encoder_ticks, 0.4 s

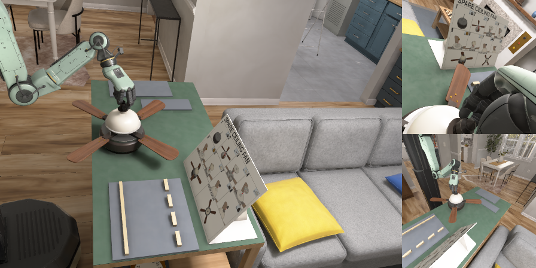R joints -4 2 125 -36 -108 50, 501 -78 211, 0 -1 -100, 45 -89 0, 22, tips 20 34 148, 31 75 150, 8 75 150, -13 52 67. Torso joints 804. Base. Camera 172 -1248 1014, 43 68 -60, 89 -42 16
2002,2076,3470,1638,824,2618,22,20,34,148,31,75,150,8,75,150,-13,52,67,804,0,0,2048

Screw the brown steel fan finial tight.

2106,2015,3539,1861,975,2288,35,20,28,148,31,82,150,8,82,150,-13,49,75,804,0,0,2048
